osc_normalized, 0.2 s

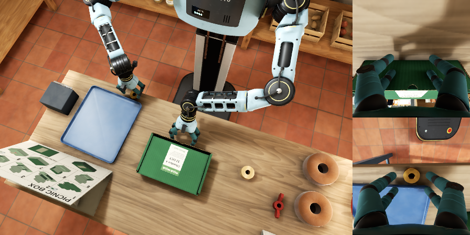R 354 -280 909, 1 0 -100, 0 100 0, 58, tips 18 -37 131, 19 37 131, -19 37 131, -19 -37 131. L 491 21 902, 42 1 -91, 0 100 1, 69, tips 18 43 131, 19 -42 131, -19 -43 131, -19 43 131. Base. Camera 762 126 1960, -31 -15 -94, -35 94 -3

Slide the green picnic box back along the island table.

[0.000, 0.000, 0.000, 0.000, 0.000, 0.000, -0.03, 0.000, 0.000, 0.000, 0.000, 0.000, 0.000, 0.000, 0.000, 0.000, 0.000, 0.000, 0.000, 0.048, 0.000, 0.000, 0.000, 0.000, 0.000, -0.24, 0.000, 0.000, 0.000, 0.000, 0.000, 0.000, 0.000, 0.000, 0.000, 0.000, 0.000, 0.000, 0.000, 0.000, 0.000]
